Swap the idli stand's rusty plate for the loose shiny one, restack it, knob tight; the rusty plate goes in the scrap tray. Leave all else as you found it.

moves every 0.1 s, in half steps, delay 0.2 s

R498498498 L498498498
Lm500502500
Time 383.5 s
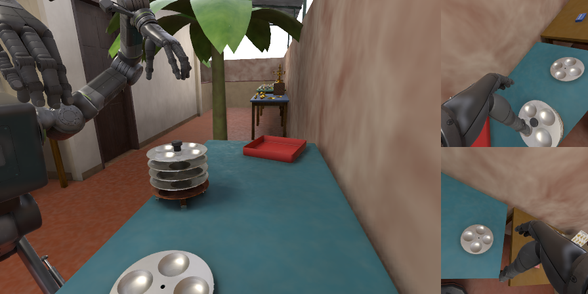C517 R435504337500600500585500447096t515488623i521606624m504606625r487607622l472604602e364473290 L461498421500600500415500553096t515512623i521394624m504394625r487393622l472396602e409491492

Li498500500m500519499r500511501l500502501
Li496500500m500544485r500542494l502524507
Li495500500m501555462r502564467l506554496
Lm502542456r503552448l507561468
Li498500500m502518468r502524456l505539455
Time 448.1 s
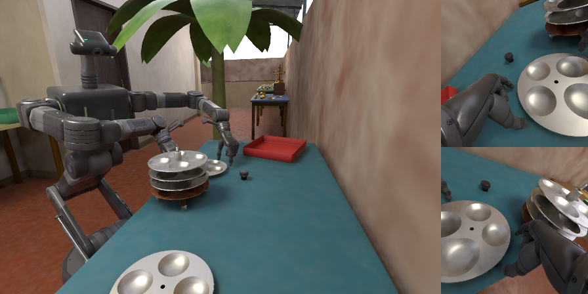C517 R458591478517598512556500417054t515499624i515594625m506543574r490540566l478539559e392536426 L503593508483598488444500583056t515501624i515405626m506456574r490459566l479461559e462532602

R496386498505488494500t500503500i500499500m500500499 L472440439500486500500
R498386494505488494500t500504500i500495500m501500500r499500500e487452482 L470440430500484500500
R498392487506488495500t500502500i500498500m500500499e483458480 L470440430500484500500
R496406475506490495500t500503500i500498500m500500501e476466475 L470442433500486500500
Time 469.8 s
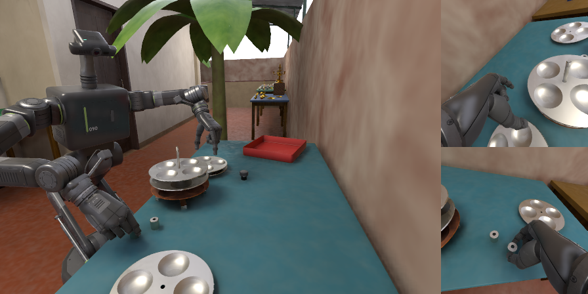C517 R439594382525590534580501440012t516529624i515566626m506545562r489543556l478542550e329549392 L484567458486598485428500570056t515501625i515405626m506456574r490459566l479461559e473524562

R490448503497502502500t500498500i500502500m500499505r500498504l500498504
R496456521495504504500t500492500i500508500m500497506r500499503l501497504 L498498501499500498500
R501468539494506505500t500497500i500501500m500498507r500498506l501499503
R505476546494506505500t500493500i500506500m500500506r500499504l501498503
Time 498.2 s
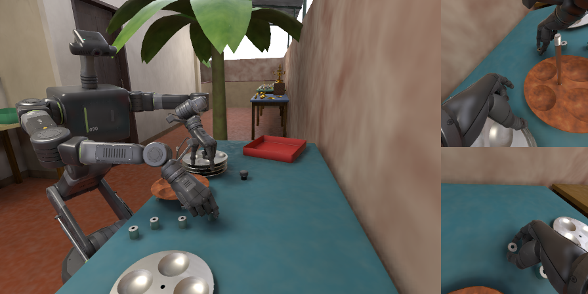C517 R489592399533591526562500421011t515530624i516567625m506545563r490543556l478542551e378544412 L481582458493599492422500563057t515502625i515405626m506456574r490460566l479461559e473533557

R460452503496494505500t500489500i500509500m500498507r500499503l501497504
R455466513493492508500t500496500i500502500m500499507r500499506l500499504
R453474517492490509500t500492500i500507500m500500506r500499505l500500502
R452476519492488509500t500497500i500502500m500501504r500500504l500500502
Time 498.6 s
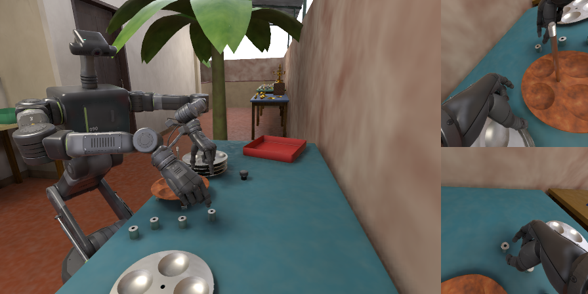C517 R482583400529593524565499424022t515521624i516574625m506543570r490541560l478540555e372540406 L481584458494599492422500563057t515502625i515405626m506456574r490460566l479461559e473533557

R452480519493488508500t500492500i499508500r500500502 L498498501
R453482520492490509500t500497500i499502500m500500501r500500502l500500502
R452486519492490509500t500492500i500506500m500500501
R450492520492490509500t500498500i500501500l501500502
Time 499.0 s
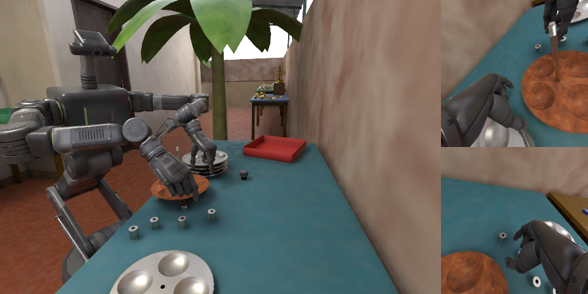C517 R472579403522595520570498429032t515515624i515580625m506544573r490541564l478540557e365537401 L481584458494599492422500563057t515502625i515405626m506456574r490460566l479461559e473533557

R447498519493490508500t500493500i500507500r500500501
R448502521493488508500t500498500i500502500
R448506521492488509500t500493500i500506500l500499501
R450510520492488509500t500498500i500501500
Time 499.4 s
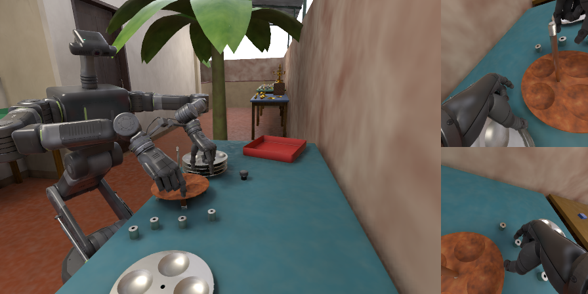C517 R462579407516597516575499434040t515510624i515585625m506544574r490541566l479540559e358535397 L481584458494599492422500563057t515502625i515405626m506456574r490460566l479461559e473533557

R452512519492490509500t500493500i500506500
R453514520492490509500t500498500i500502500
R457514519493492508500t500494500i500507500
R464512515495492506500t500494500i500506500
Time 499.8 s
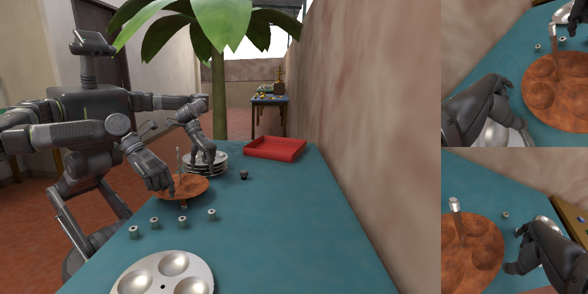C517 R452582410509599511580499440047t515504624i515589625m506544574r490541566l478539560e352535395 L481584458494599492422500563057t515502625i515405626m506456574r490460566l479461559e473533557

R479508508
hold
R498498501
hold
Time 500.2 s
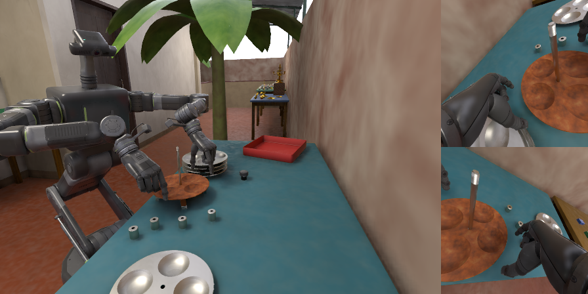C517 R447584412506599509582500443056t515498624i515595625m506544574r490541566l478539560e349535394 L481584458494599492422500563057t515502625i515405626m506456574r490460566l479461559e473533557

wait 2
R501510504 L496510498e499498496
R502520506t500502500i500499500 L494520495500498500500t500498500i500502500
R504526512i500498500m500500499r500500499l501500499 L491526492t500499500i500501500
R508522514t500503500i500498500m499500500r500499500l501500500 L489522488i500501500
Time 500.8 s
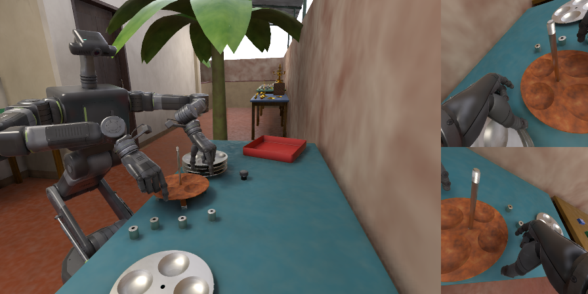C517 R447586413506599509582500443056t515499624i515595625m506544574r490541566l478539560e350536394 L480586457494599492422500563056t515502625i515405626m506456574r490460566l479461559e473533556

R509512516i500498500m500500499 L488514487i500501500
R509504516t500502500i500498500r500500499l500500499 L488504487m500500499
R506500515t500501500i500499500m500500501r500501500l500501500 L489498488t500496500i500504500m500500501
R506496515t500502500i500498500m500499500 L490496490i500504500m500500501
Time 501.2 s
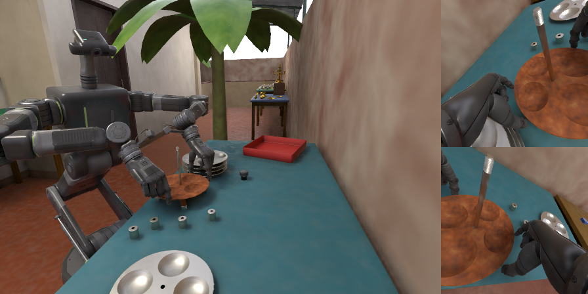C517 R449589415506599509582500443051t515502624i515592625m506544573r490540566l479539559e352538395 L478589454494599492422500562054t515501625i515407626m506456574r490460566l479461559e472535553

R504482512r500500499l501500500 L492482493
R503462508t501502500m500500499l500500499 L495462496t502499500i501501500m500500499
R502434506 L493432498
R500412507t503503501i502498501 L493412498i501502500m500500498r500500499l500500499e502456499
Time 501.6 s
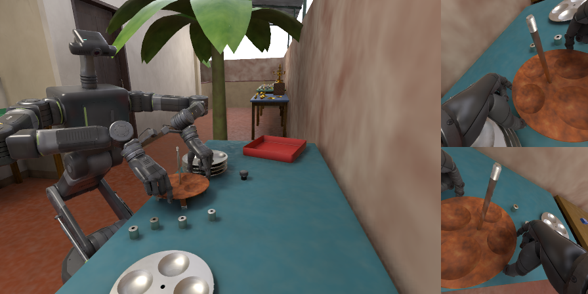C517 R450587416506599508582500442050t513502624i513592625m506543573r490540565l479539559e353537395 L478587453494600492422500562053t512500624i514409625m506456575r490460566l479461559e472534552

R500400507m500500499 L493400498t503498501e500450497
R500398507 L496398498e498452494
R502398506 L496398498e497454492
R502398506 L496398498e495452494
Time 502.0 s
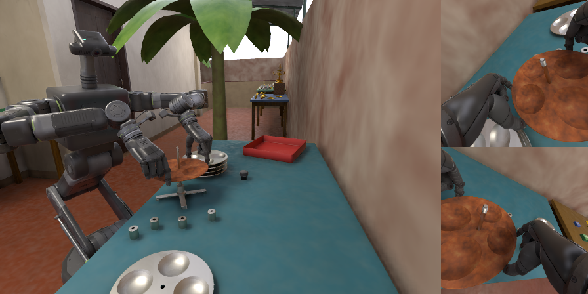C517 R450569416506599508582500442050t512503625i513592625m506543572r490540564l478539558e354529395 L478569453494600492422500562053t512501624i513409625m506456573r491460565l479461559e472526552

R502400503 L495400494e493454488
R506404495 L502404486e490456477
R520426473 L514426465e489468461
R536452451 L529452441e485480439
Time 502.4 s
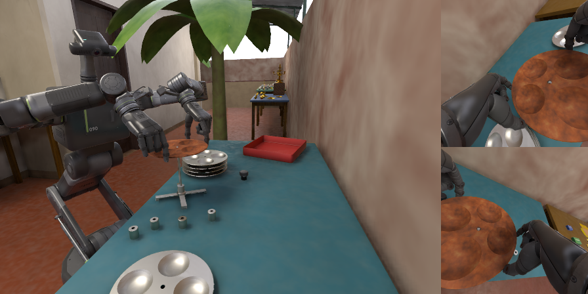C517 R451550416506599508582500442050t512503625i513592625m506543572r490540564l478539558e355519396 L478550452494600492422500562053t512501624i513409625m506456573r491460565l479461558e471516550

R549476429 L542476419e479492418
R555488419 L548488410e472494409
R557494415 L548494407
R553494421 L547494413
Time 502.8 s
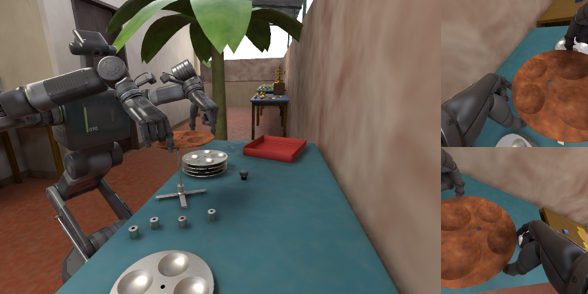C517 R459545402505599509582501442050t512503625i513592625m506543572r490540564l478539558e361517399 L487545439493600493422499562053t512501624i513409625m506456573r491460565l479461558e467514535

R542494439 L535494429
R529494459 L525496449
R517494482 L510494473
hold
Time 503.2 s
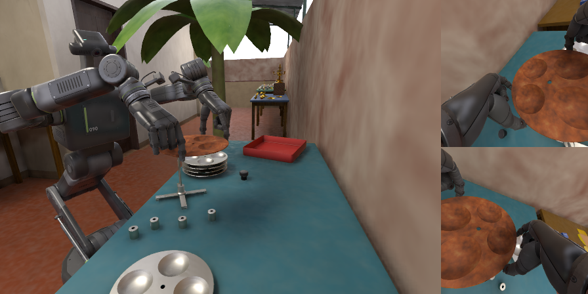C517 R468545387505599509582501443050t513503625i513592625m506543572r490540564l478539558e368517404 L495544424493600493422499562053t512500624i513409625m506456573r491460565l479461558e459514519

hold
L494496499
hold
R502496506 B501501503
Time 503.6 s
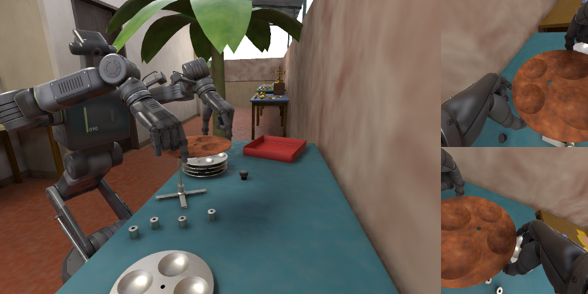C517 R468544386506599509582500442050t513503625i513592625m506543572r490540564l478539558e369517404 L496544423494600492422500562053t512500624i513409625m506456573r491460565l479461558e458514517

B504505511
B509510524
B514516538
B518522549
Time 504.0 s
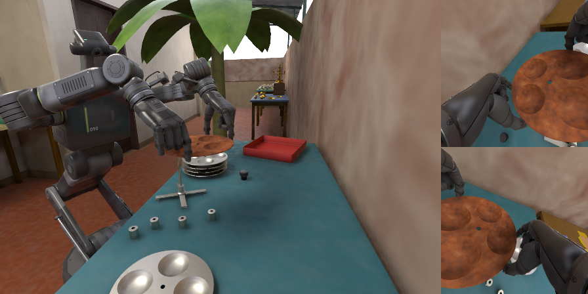C517 R474544390506599509584500445050t513503625i513592625m506543572r490540564l478539558e376517406 L501544428495600492420500560053t512500624i513409625m506456573r491460565l479461558e461514521

B522527559
B525531568
B526533575
B527535578
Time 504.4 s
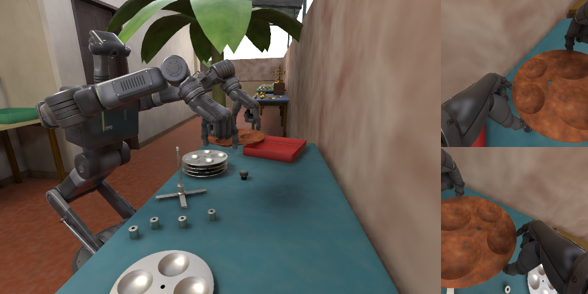C517 R509545417504599510591500459050t513503625i513592625m506543572r490540564l478539558e408517416 L529545459496600491411500546053t512500624i513409625m506456573r491460565l479461558e473514544

B527536579
B528536579
B527534577
B525532572
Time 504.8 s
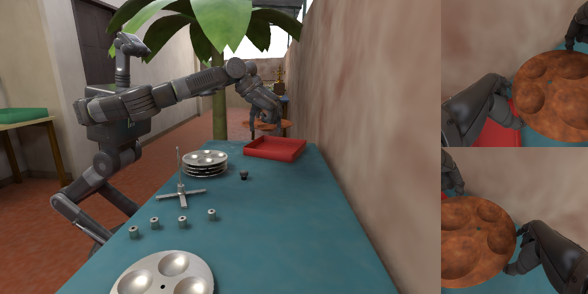C517 R547545463502599510598500481050t513503625i513592625m506543572r490540564l478539558e449517438 L557544508498600491403500524053t512500624i513409625m506456573r491460565l479461558e483514578

B523529565
B520524555
B516519545
B511514532
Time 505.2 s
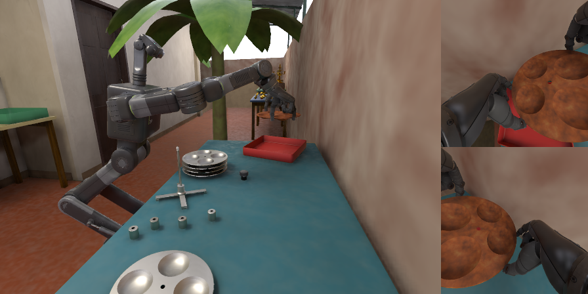C517 R570544507500600510600500500050t513503625i513592625m506543572r490540564l478539558e478517464 L571544554499599490400500505053t512500624i513409625m506456573r491460565l479461558e486514608

B507509519
hold
hold
hold
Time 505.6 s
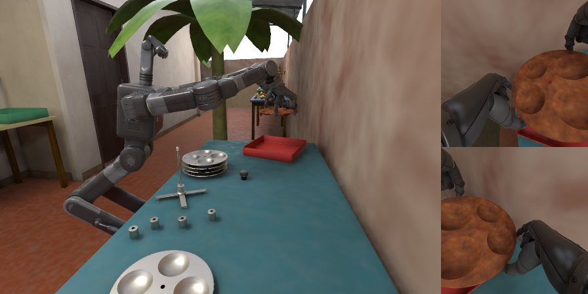C517 R576544524499600510600500507050t513503625i513592625m506543572r490540564l478539558e487517474 L574544570500599490400500499053t512500624i513409625m506456573r491460565l479461558e485514618

hold
hold
hold
hold
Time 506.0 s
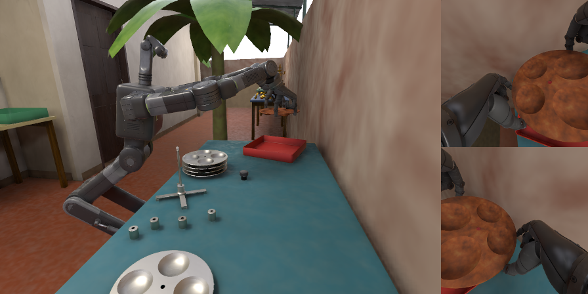C517 R575544522499599510600500507050t513503625i514592625m506543572r490540564l478539558e487517474 L574544568500600490400500499053t512500624i513409625m506456573r491460565l479461558e485514617

hold
R496512508 L494512498
R496532512500496500500 L492532500498500500500
R497562518 L492562506498498500500
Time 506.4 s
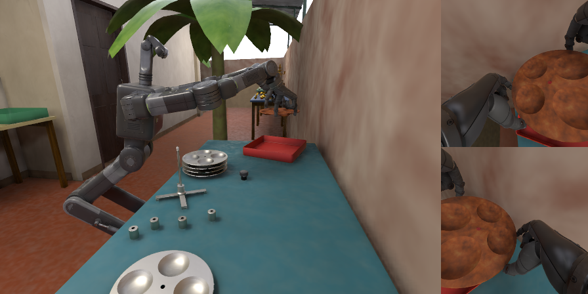C517 R575545522499599510600500507050t513503625i514592625m506543572r490540564l478539558e487517474 L574545569500600490400500499053t512500624i513409625m506456573r491460565l479461558e485514618

R499578520500494498500 L492580510498496500500
R497590522500494500500 L490594510498496500500
R497594522500494500500 L490598510498496500500e499548524
R497594522500494500500 L490596510498496498500
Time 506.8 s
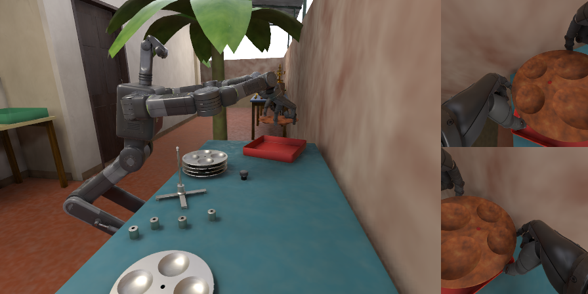C517 R576560525499600510600500509050t513503625i514592625m506543572r490540564l478539558e487525473 L573561571500599490400500496053t512500624i513409625m506456573r491460565l479461558e486523624

R495592520500494498500 L490592508
R495588516 L492588502498498500500
R496582510 L496582498
R496574508 L496574496
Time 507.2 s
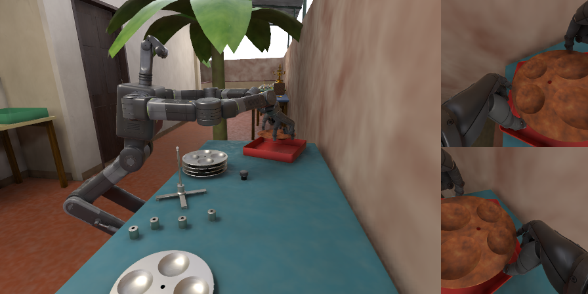C517 R576579527499600509599500512050t513503625i514592625m506543572r490540564l478539558e487534473 L572580573501599489400500493053t512500624i513409625m506456573r491460565l479461558e485532628

R496564508 L496564496
R496546508 L496546496e500522490
R496528508 L496530496t503497500i502502501m500500499
R498510506t502498500i501501500m500500501 L498510494t503500500i502498501m500500499
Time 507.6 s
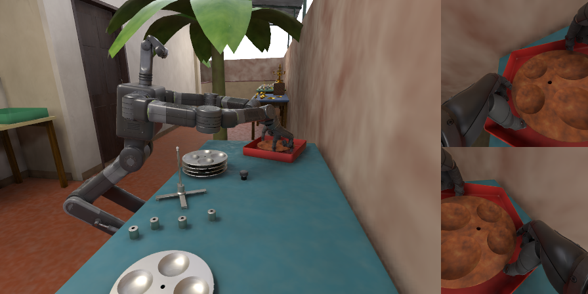C517 R576593527499600509599500512050t513503625i514592625m506543572r490540564l478539558e487541474 L571594573500599489400499493053t512500624i513409625m506456573r491460565l479461558e485539627

Rt502491500i501508500r500500501l501500501 Lt503507500i502491500m500500501r500500501l500500501
Rt503487499i502511499m500500502r500500502 Lt503510499i501489499m500500502
R496496506500498500500t502488498i502510498 Lt503510499i501489499
Rt502491498i502506498 Lt503507498i502493498
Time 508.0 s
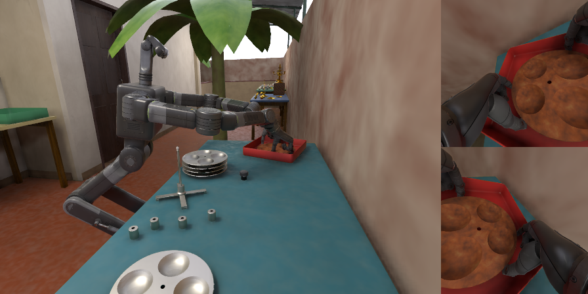C517 R576595528499600509599500512062t513495625i514601625m506543573r490540565l479539559e487541474 L572595573501599489400500493063t513506624i514400625m506456573r491460565l479461559e485539627

Rt502494498i502505498 Lt503505499i502496499
Li501499500
Ri501505498 Lt503500500
Rt501500500 Li499500500
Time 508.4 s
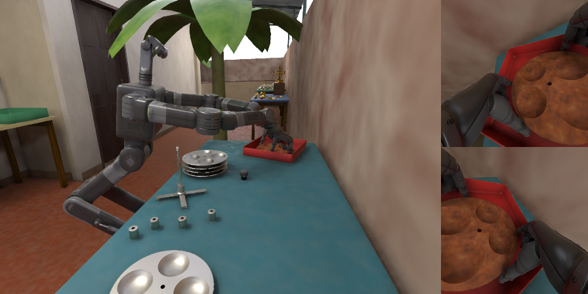C517 R576595528499600509599500513073t515486622i516603624m506543574r490540566l479539559e487541474 L572595572501599489400500494074t514514622i516394624m506456574r491460566l479461559e485539627

Rt501501500 Lt503498501i500501500
Rt501502500i501505498 Lt502497501
Rt501502500i500505498 Lt502497501i500501500
Rt501503500 Lt502497501
Rt499503501
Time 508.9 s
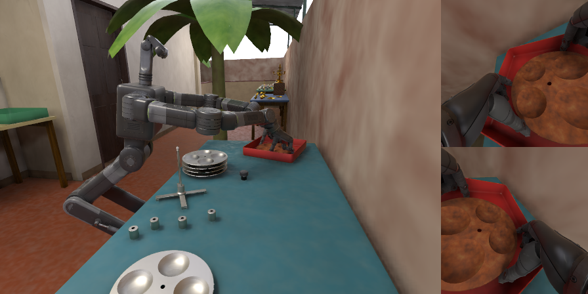C517 R576595528499600509599500513072t516487622i516605624m506543574r490540566l479539559e487541474 L571595573501599489400500494073t515513623i516395624m506456574r491460566l479461559e485539627

Rt498504501 Lt502498501
Rt502504501 Lt502498501
Rt499504500i500502499
Rt504502500 Lt502497501
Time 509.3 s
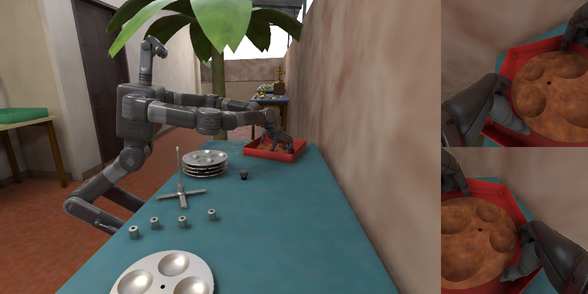C517 R576595528499600509599500513070t514490623i515606623m506543574r490540566l479539559e487541474 L572595573501599489400500494072t515512623i515395624m506456574r491460566l479461559e485539627

Ri500501500
Rt503501501
Lt501498500
Rt503501501i500499501 Lt501499500
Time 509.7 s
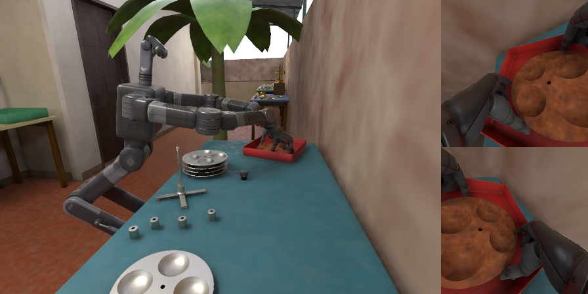C517 R576595528499600509599500513069t515491622i515607623m506543574r490540566l479539559e487541474 L572595573501599489400500494070t515511623i515395624m506456574r491460566l479461559e485539627

Ri500498501
Rt501501500
R498498502t504501500 L496498500i500503500
Rt503501500i500498500 Lt502500500i500504501
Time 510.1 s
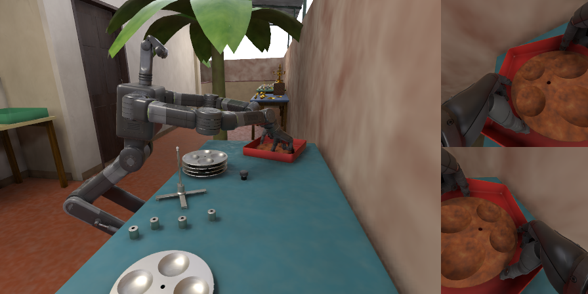C517 R576595528499600509599500513068t515491623i515606624m506543574r490540566l479539559e487541474 L572595573501599489400500494070t515510623i515395623m506456574r491460566l479461559e485539627

Ri500498501 Li500505502
Rt501502500 Lt503500500i501506502
Rt503502501 Lt503499500i501508502
Rt503502500 Lt502498500i501508502
Rt503502500 Lt502496501i501507502
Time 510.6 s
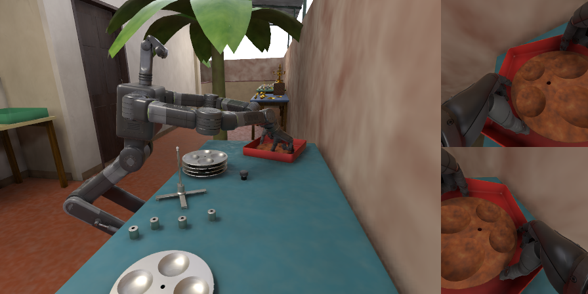C517 R576595528499600509599500513068t515491622i515605624m506543574r490540566l479539559e487541474 L571595573501599489400500494070t515512623i515398624m506456574r491460566l479461559e485539627

Rt499503500 Lt502496501
Rt504502501 Li502507502
Rt503502501
hold
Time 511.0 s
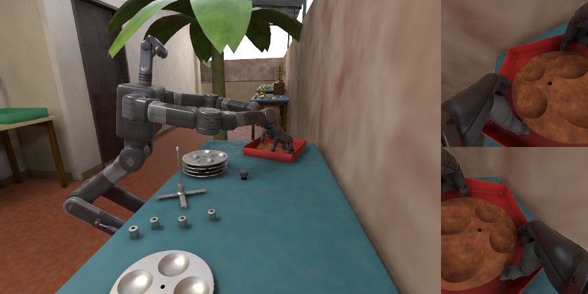C517 R576595528499600509599500513068t513491622i515605624m506543574r490540566l479539559e487541474 L571595573501599489400500493066t516510623i515402626m506456574r491460566l479461559e485539627

Rt505502501 Lt502498500
Rt503502501i501500500
Rt504502501
Rt506502501 Lt502498501
Lt502498501i501504501
Rt502502500
Rt505502500 Lt502498500i501503501
Rt502503500i499500500
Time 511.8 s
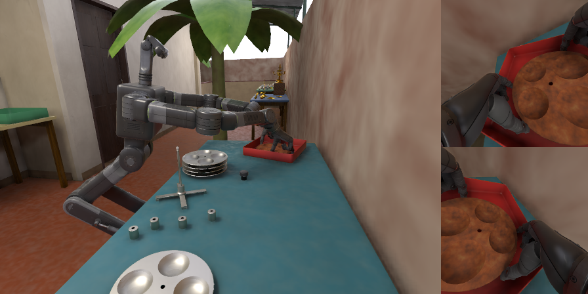C517 R576595528499600509599500513068t513491623i516605624m506543574r490540566l479539559e487541474 L571595573501599489400500493065t515509623i516403626m506456574r491460566l479461559e485539627

Rt506502501 Li501503500
Rt505501501 Lt502498500i501503500
Li501502500
hold
Lt503499501
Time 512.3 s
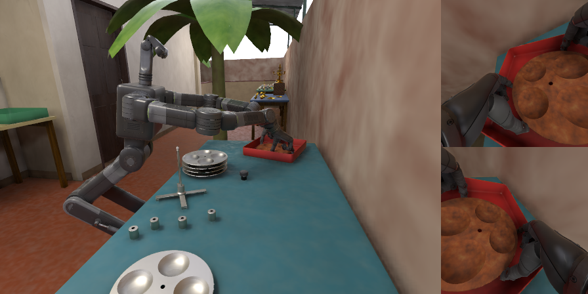C517 R576595528499600509599500513069t514490623i515605624m506543574r490540566l479539559e487541474 L571595573501599489400500493064t515508623i516402625m506456574r491460566l479461559e485539627

Rt503503500 Lt504499501i501503501
Li501504501
R498498498 L498498502
R498494494t506501501 L498496506t503499500i500505501
R498478494 L498482506
R498454498 L498464504
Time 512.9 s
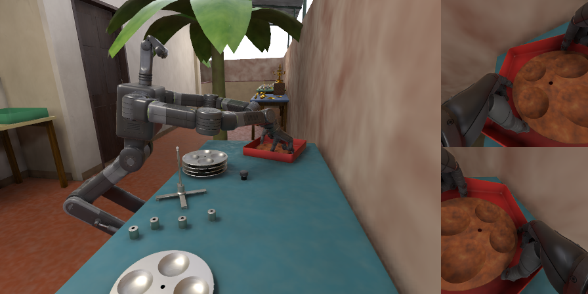C517 R576595527499600509599500513067t514492623i515605624m506543574r490540566l479539559e487541474 L571595573501599489400500494063t517508623i516404626m506456574r491460566l479461559e485539627

R498426500t502501500 L498438502
R494412494500502500500t498499501i501499501 L496422500t498498502i500498500
R483418473502504500500t497498501 L490418488500502500500t497503500i500490498
R470434449504508500500t497501501i500496501 L483426471498504500500t497499501i499494499e504462492
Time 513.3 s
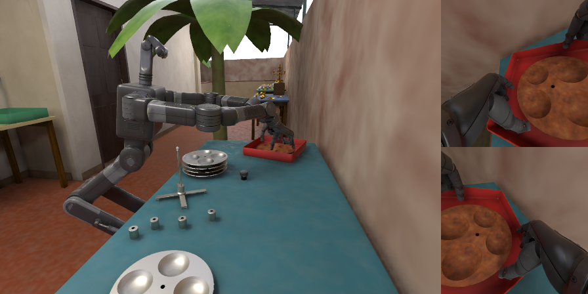C517 R576583527499600509599500513067t518492624i515605624m506543574r490540566l479539559e487536472 L571585574501599488400500494061t518507624i516407627m506456574r491460566l479461559e485535629

R455454422506512500500 L474442447496508500500t498500500i499495499e505470484
R446464408508514500500t499504500i499498500 L469458433494510500500t499498500i500501500e505482480
R440470400508516500500t500502500i500503499r500500499 L463466422492512500500t499498500i500502500m500500499e505490474
R438470397508516502500t500501500i500504499m500500499 L463468424492512500500t500498500i500501500m500500501e505490472
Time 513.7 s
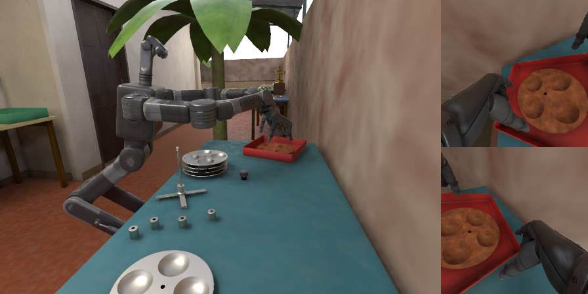C517 R568572513500599513600499505062t515493625i515596626m506543574r490540566l479539559e480532457 L567573564500599486400500498065t515507624i515399625m506456574r491460566l479461559e485529627

R440470402508514502500t500503500i500501499m500501500r499500500 L463466424492512500500t500498500i500501500m500500501
R444472408508514500500t500504500i500500499r500500501 L465470431494510500500i500502500m500500499
R455478426506512500500m500500501 L470476443494508500500t500498500m500500499
R470484451504508502500 L480482461496506500500
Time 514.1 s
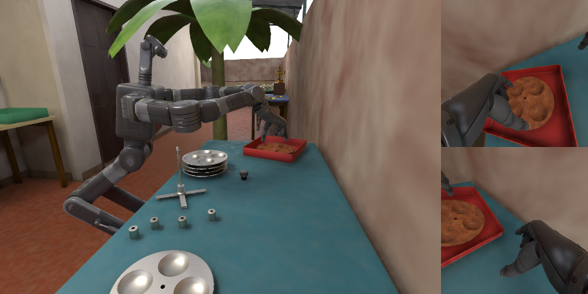C517 R556567493502598519600499494057t515497625i515595627m506544574r490540566l479539559e467530439 L560567548499598481400500506060t515505624i515402626m506456574r491460566l479461559e486526622

R485490477i500504498 L489490482t500498500i500501500r500500499l500500499
Ri500504498 L496494496i500501500m500500501r499500500l500501500
R498496502t500502500i500507498m500500499r500500499 Li500501500m500500499
Rt499500500 Lt500499500i500501500m500500501
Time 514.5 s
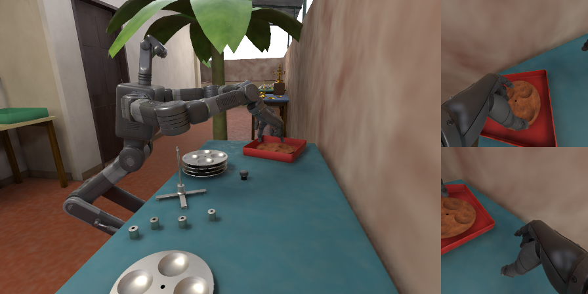C517 R552565486502598521600500491055t515498624i515593627m506544575r490540567l479539559e462530435 L558565543499598480400501509057t515502624i515404626m506456574r490460565l478461559e486526619

Ri500504498 Lr500500501
Rt500499500 Lm500500501
Rm500500501
hold
Ri500504498
Rt500502500i500507498 L496496504
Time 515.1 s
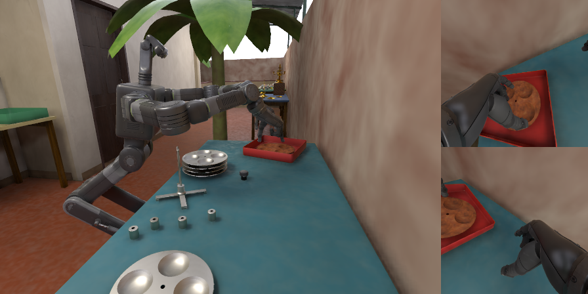C517 R552565486502598521600500491055t515498624i515593627m506543575r490540566l479539559e462530435 L558565543499598480400501509056t515501624i515405626m506456574r490460566l478461559e486526619

Rm500500499
Rm500500498r500500499l500500499
L498498502
R498496502t500498500i500502499m500500501r500500501l500500501 B500498498
Ri500502499r500500501 B500492491
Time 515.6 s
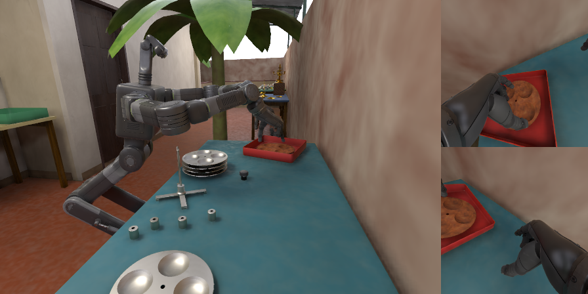C517 R552565486502598521600500491054t515500624i515596627m506544573r490540565l479539559e462530435 L557564543499598480400501509056t515501624i515405626m506456574r490460566l478461559e486526620

Ri500502499m500500501 B500482481
Ri500503498 B500472469
Ri500504498 B499463460
Ri500505498 B499455451
